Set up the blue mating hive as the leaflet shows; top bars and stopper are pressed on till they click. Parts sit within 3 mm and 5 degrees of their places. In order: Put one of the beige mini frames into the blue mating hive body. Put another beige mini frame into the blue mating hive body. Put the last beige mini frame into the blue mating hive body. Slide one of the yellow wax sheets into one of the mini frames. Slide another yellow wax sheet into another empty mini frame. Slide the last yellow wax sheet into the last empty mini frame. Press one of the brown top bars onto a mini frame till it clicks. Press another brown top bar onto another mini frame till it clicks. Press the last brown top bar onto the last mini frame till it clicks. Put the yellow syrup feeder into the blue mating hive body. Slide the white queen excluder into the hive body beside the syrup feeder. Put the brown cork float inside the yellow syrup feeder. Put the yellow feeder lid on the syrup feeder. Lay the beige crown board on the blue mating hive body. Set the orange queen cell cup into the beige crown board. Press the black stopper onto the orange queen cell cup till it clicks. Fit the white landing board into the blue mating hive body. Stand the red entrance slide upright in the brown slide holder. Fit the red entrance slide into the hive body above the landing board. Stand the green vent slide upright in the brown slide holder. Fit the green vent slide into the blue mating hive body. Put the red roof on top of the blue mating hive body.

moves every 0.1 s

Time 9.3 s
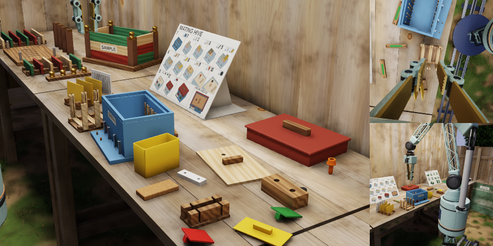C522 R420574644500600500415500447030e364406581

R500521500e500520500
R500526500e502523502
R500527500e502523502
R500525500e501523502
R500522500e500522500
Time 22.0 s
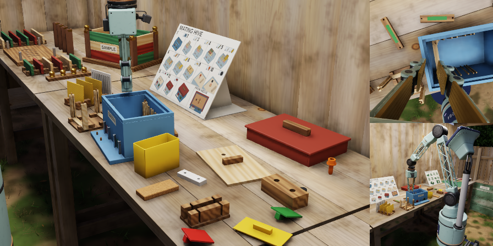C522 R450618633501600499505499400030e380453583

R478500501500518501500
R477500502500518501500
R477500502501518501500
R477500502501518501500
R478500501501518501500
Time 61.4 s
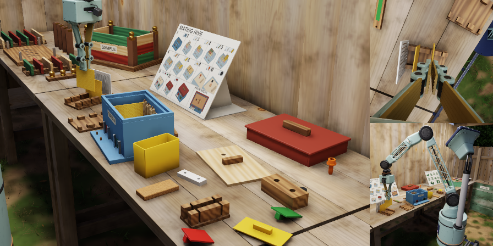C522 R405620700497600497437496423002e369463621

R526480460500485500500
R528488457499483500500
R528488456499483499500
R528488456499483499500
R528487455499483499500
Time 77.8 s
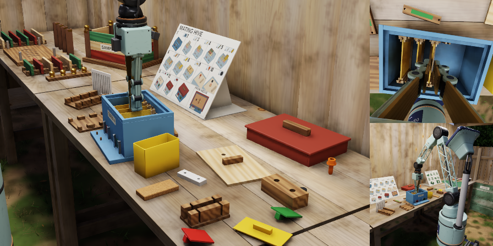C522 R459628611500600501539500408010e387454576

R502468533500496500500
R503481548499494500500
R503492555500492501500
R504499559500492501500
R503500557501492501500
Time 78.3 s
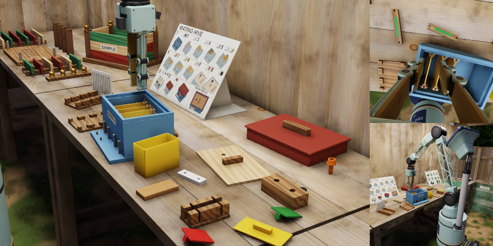C522 R460616631500600499548499412038e385455585

R503499558502492500500
R504500558502492500500
R503503558502492500500
R503510556502493500500
R502526545502494500500
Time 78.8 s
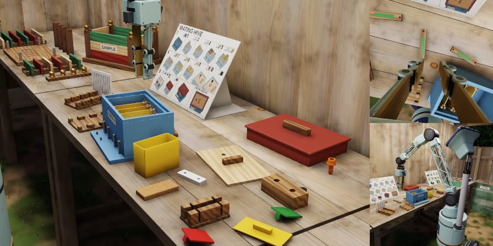C522 R462616661500600498560498420038e392462602

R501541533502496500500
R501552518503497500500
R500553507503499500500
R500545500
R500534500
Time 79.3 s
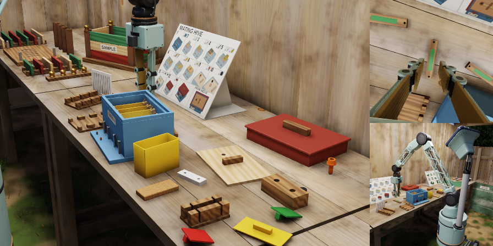C522 R463641673500600499564499423038e403472616

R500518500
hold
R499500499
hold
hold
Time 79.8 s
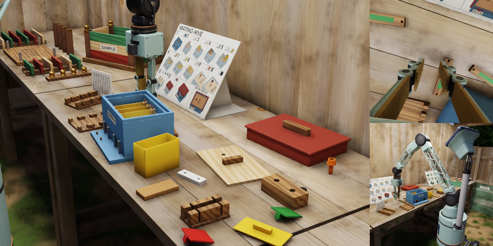C522 R463645673500600500564500423038e405474617

hold
R499500491500503500493
R498500481500506500500
R497499473500508500500
R496500472500508500500
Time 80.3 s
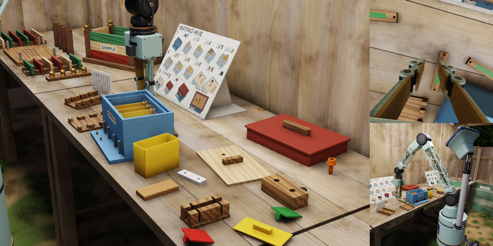C522 R462645666500600501558500419031e404472613

R497500476499507500500
R498500483499505500500
R498500491499503501500
hold
hold
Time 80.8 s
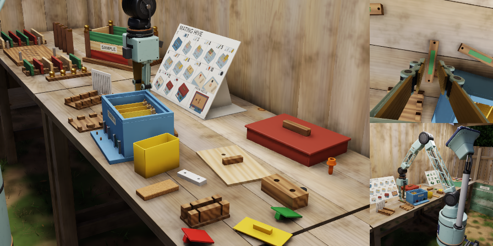C522 R461645658500600501551501414031e403469609

hold
R500509500499500500500
R500518499
R500522500
R500516500
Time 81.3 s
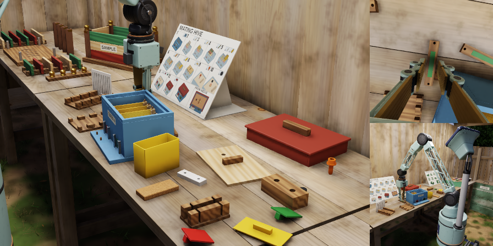C522 R461651658500600500551500414031e407472612

R500510500
R500505500
R500501500
hold
R500500500500500500482
hold
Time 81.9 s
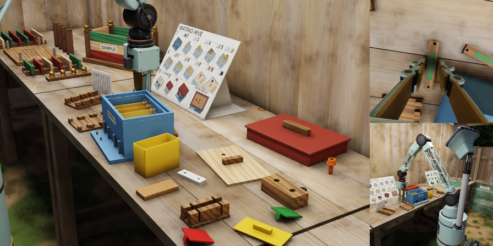C522 R461654658500600500551500414031e408474613

hold
hold
hold
hold
hold
hold
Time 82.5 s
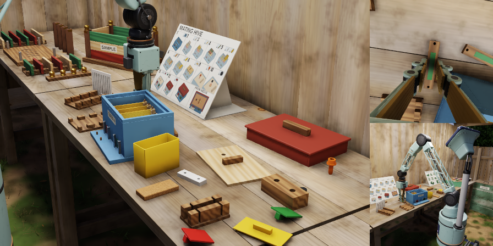C522 R461654658500600500551500414023e408474613

R500485500
R500469500
R499453499
R501450500
R500446499
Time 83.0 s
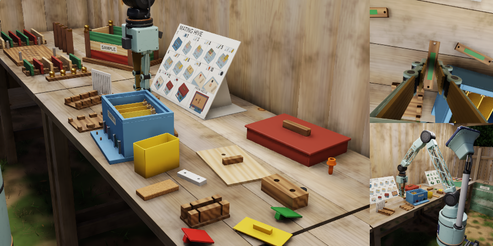C522 R461634658501600500551500414023e399466605

R499447496500501501500
R496452484500502501500
R492461471501504501500
R489477459502505502500
R487492451502506502500
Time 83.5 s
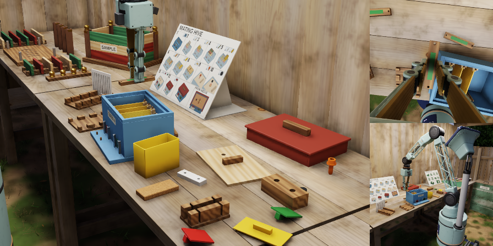C522 R457615645500600504546504411023e385456589

R487501450501506503500
R487504454501506502500
R491511468499504502500
R495515483498502501500
R499513495
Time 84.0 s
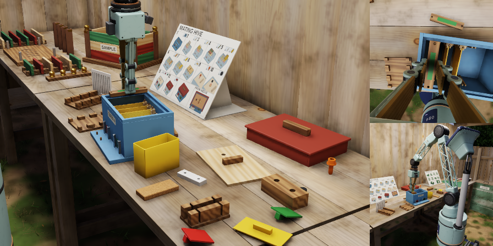C522 R452620628497600506539507408023e381453578

hold
R500500501500500500500
hold
hold
hold
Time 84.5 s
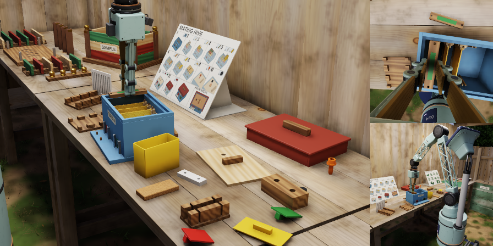C522 R452620628497600506539506408023e382453579

R500502499
R500505500
R500506500
R500505500
R500505500
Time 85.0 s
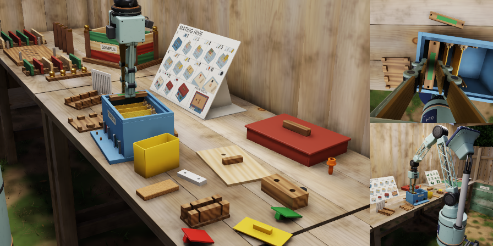C522 R452622628497600506539506408023e383454580

R500506500
R500506500
R500500500
hold
hold
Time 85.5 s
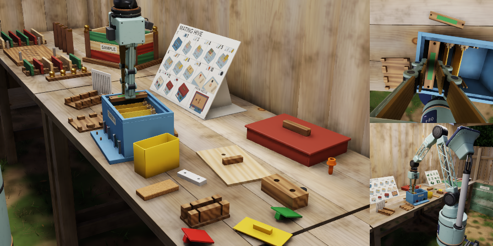C522 R452623628497600506539506408023e384454580

hold
hold
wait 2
R499499500
R499498499
R499499499500500501500
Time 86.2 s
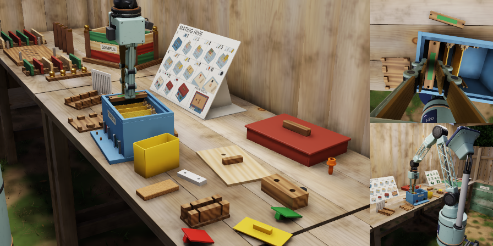C522 R452623628497600506539506408023e384454580

R500502499
R501505500
R500505500
R500505500
R500505500
